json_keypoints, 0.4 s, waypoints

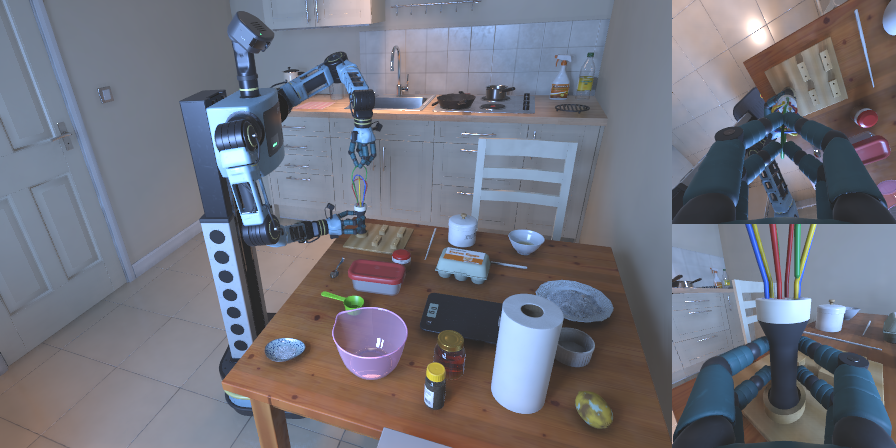R 382 78 70, 92 39 0, 39 -92 0, 21, tips 19 -19 130, 19 18 130, -19 18 130, -19 -19 130. L 397 92 291, -4 3 -100, 75 -66 -6, 0, tips 19 6 131, 19 -7 130, -19 -11 131, -19 6 131. Base. Camera 512 -1350 788, -14 88 -45, 99 12 -7
{"right": {"points": [271.1, 31.2, 69.8, 373.6, 96.9, 69.9, 389.6, 59.2, 70.1], "thumb": [18.8, -18.8, 129.9], "index": [18.6, 18.4, 129.8], "middle": [-18.6, 18.4, 129.8], "ring": [-18.6, -18.9, 130.2]}, "left": {"points": [402.1, 88.0, 411.2, 404.2, 85.3, 290.9, 389.3, 98.6, 292.0], "thumb": [18.6, 5.7, 130.6], "index": [18.6, -7.4, 130.5], "middle": [-18.6, -10.5, 130.6], "ring": [-18.6, 6.3, 130.7]}, "base": [0.0, 0.0, 0.000]}

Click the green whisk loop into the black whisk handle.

{"right": {"points": [271.2, 30.9, 69.1, 376.5, 89.9, 69.4, 386.9, 65.4, 69.4], "thumb": [18.8, 11.1, 113.9], "index": [18.6, -24.7, 98.7], "middle": [-18.6, -24.7, 99.7], "ring": [-18.6, 25.1, 97.2]}, "left": {"points": [400.8, 88.3, 402.5, 403.6, 85.0, 282.2, 388.4, 98.8, 283.2], "thumb": [18.6, 3.8, 129.7], "index": [18.6, -4.1, 129.0], "middle": [-18.6, -6.6, 129.1], "ring": [-18.6, 2.1, 128.8]}, "base": [0.4, 0.5, 0.000]}
